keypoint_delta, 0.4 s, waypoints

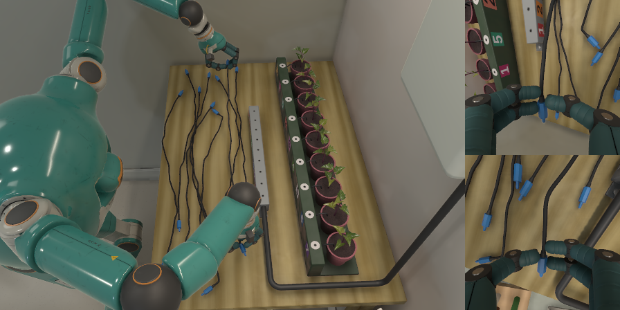R 14 947 449, -2 100 2, 87 1 50, 6, tips 0 -12 130, 12 11 131, -12 12 131. L -18 854 1053, 47 88 3, -88 46 9, 5, tips 0 12 129, 12 -10 130, -12 -11 132. Base. Camera 1009, 0 78 62, 100 1 0

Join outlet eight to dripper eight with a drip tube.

R515455470493490569487490551t500504498i500499499m500496498 L520473515494501466486507474t500496498i500503499m500506497 B500500500
